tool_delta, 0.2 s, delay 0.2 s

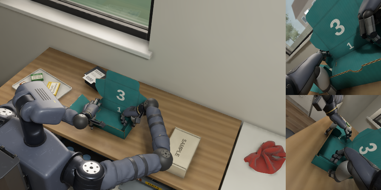R 35 1333 1128, 0 100 0, -88 0 47, 26, tips 15 28 123, 24 69 125, 6 70 125, -10 41 61, -21 40 55. L -146 1346 1188, 9 92 38, -21 39 -90, 96, tips 15 25 115, 21 -117 117, 5 -130 112, -13 -116 117, -28 -110 98. Base. Camera 2160, 6 70 71, 100 -8 0

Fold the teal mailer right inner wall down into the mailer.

R499499501500500500485t500502499i500497499m500497499r500500500l500500500 L502504506498497494500t500502499i500500500m499510505r500503501l500499500
